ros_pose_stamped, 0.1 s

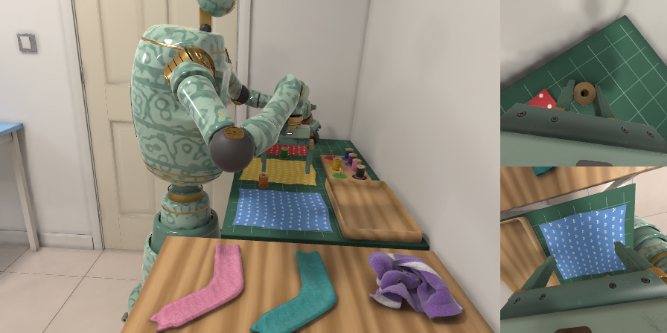R 341 -250 163, 1 0 -100, -100 0 -1, 110. L 529 542 24, 43 39 -82, 67 -74 0, 34. Base. Camera 270 -1186 521, -3 93 -36, 100 5 4
right_pose: {position: {x: 0.3406, y: -0.2501, z: 0.1632}, orientation: {x: -0.708, y: 0.706, z: -0.002, w: 0.003}}
right_gripper: {position: 0.1100}
left_pose: {position: {x: 0.5293, y: 0.5422, z: 0.0238}, orientation: {x: -0.889, y: -0.343, z: -0.282, w: 0.111}}
left_gripper: {position: 0.0336}
base: {forward: 0.0000, left: 0.0000, turn_left: 0.000}

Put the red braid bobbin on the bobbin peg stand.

left_pose: {position: {x: 0.5297, y: 0.5423, z: 0.0292}, orientation: {x: -0.889, y: -0.343, z: -0.282, w: 0.111}}
left_gripper: {position: 0.0307}
base: {forward: -0.0001, left: 0.0000, turn_left: 0.000}
